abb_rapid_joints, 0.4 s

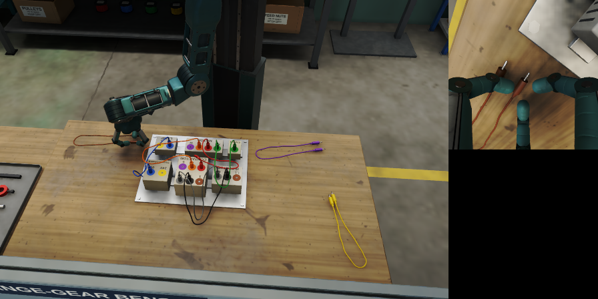R joints 41 2 87 -37 -104 -71, 253 -233 851, 1 0 -100, 90 43 0, 29, tips 0 -23 137, 20 12 137, -20 12 137. Torso joints 825. Base. Camera 901 438 1866, -58 -27 -77, -42 91 0
MoveAbsJ [40.6,2.4,87.0,-37.2,-104.2,-70.9], vmax, fine, tool0;
g_MoveTo 29.2;
Set_thumb [0.0,-22.7,136.6];
Set_index [19.9,11.5,136.8];
Set_middle [-19.9,11.5,136.6];
Set_torso [824.7];
Set_base [0.0,0.0,0.0];

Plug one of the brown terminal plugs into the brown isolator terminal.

MoveAbsJ [40.7,3.1,83.1,-36.8,-101.7,-69.0], vmax, fine, tool0;
g_MoveTo 29.4;
Set_index [20.2,11.2,136.7];
Set_middle [-19.9,12.0,137.1];
